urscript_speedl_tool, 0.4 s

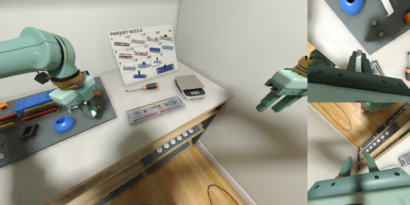R 371 251 214, 1 100 -1, -100 1 4, 40. L -233 297 238, -1 100 -1, 36 1 93, 15. Base. Head 2 47. Camera 405, 0 73 69, 100 0 0

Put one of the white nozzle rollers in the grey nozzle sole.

speedl(in_tool([0.000, 0.000, 0.000, 0.00, 0.00, 0.00]), a=5) # right
rq_move(162) # right
speedl(in_tool([-0.175, 0.154, 0.012, 0.00, -0.01, 1.20]), a=5) # left
rq_move(237) # left
set_base([0.000, 0.000, 0.000])
set_head([0.00, 0.00])
